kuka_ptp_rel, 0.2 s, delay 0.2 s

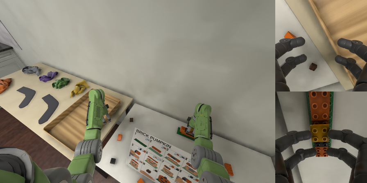R joints 16 27 11 54 144 112 -33, 577 -343 821, 0 1 -100, -94 34 0, 25, tips 18 -22 131, 18 19 131, -18 17 130, -18 -17 130. L joints 15 9 39 58 131 134 -24, 543 318 899, 0 0 -100, 77 64 0, 55, tips 18 35 135, 18 -36 135, -18 -35 135, -18 35 135. Torso joints 773. Base. Camera 116 9 1625, 72 9 -69, 13 -99 0

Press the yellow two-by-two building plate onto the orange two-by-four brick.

R: GRIP(21.8)
L: GRIP(54.9)
